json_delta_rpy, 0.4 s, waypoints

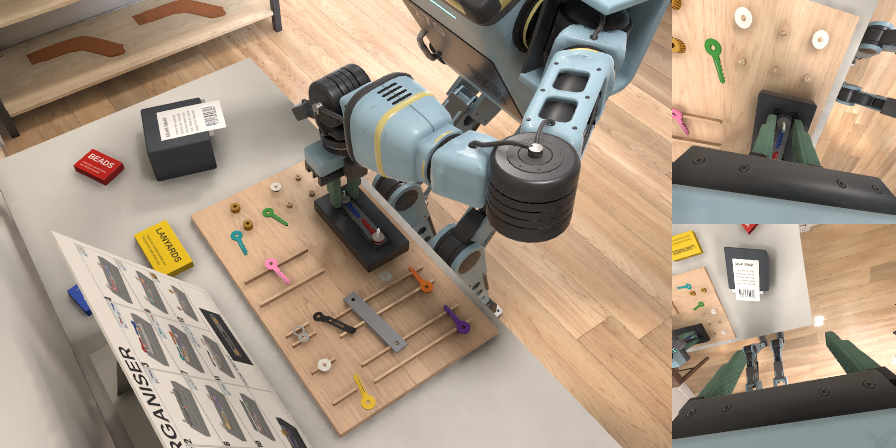R 438 -249 339, 0 0 -100, 0 -100 0, 110. L 417 129 54, 0 0 -100, -100 0 0, 23. Base. Camera 800 732 860, -33 -54 -78, -84 55 -3

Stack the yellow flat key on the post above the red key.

{"left": {"position": {"x": 13.8, "y": 24.4, "z": 28.0}, "rotation": {"roll": 0.0, "pitch": 0.1, "yaw": 1.0}, "grip": 0.25}, "base": {"forward": 0.1, "left": 0.0, "turn_left": 0.0}}
